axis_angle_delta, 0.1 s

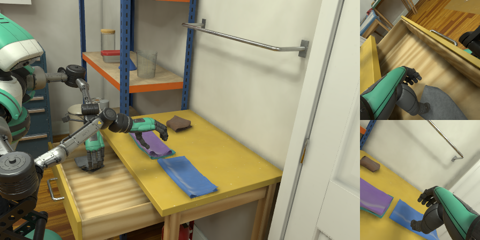R 608 -200 984, 48 11 -87, 85 18 50, 51, tips 15 14 125, 21 79 125, 4 79 125, -13 80 122, -27 82 109. L 374 13 799, -2 24 -97, -13 96 24, 64, tips 15 -7 124, 21 -87 125, 4 -87 126, -12 -87 122, -27 -87 110. Base. Camera 385 -1254 1515, 27 89 -38, 96 -26 7

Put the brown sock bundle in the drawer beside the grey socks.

right position: 0.0 0.0 0.0; gripper: 5.1; thumb: 0.0 0.0 0.0; index: 0.0 0.0 0.0; middle: 0.0 0.0 0.0; ring: 0.0 0.0 0.0; little: 0.0 0.0 0.0
left position: 0.0 -0.2 1.6; rotation: -0.94 -0.11 0.32 4.0; gripper: 6.9; thumb: 0.0 0.5 0.0; index: 0.0 -0.4 0.0; middle: 0.0 -0.4 0.0; ring: 0.0 -0.4 0.0; little: -0.1 -0.6 -0.2
base: 0.0 0.0 0.0
